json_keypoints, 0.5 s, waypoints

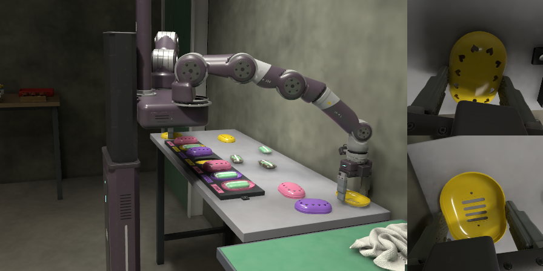R 568 -402 26, 0 0 -100, -100 -4 0, 84. L 202 605 23, 0 0 -100, -25 -97 0, 73. Base. Camera -335 -1418 520, 33 92 -23, 94 -33 3
{"right": {"points": [567.6, -402.0, 146.1, 620.0, -400.3, 26.3, 516.2, -404.3, 25.8]}, "left": {"points": [202.3, 605.7, 142.9, 190.0, 560.3, 23.1, 213.5, 650.3, 22.7]}, "base": [0.0, 0.0, 0.000]}

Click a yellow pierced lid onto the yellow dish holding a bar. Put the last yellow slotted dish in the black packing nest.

{"right": {"points": [542.1, -362.1, 196.5, 591.4, -352.6, 76.6, 493.2, -371.2, 76.4]}, "left": {"points": [207.1, 557.1, 193.7, 197.5, 513.8, 73.6, 215.5, 601.0, 73.8]}}
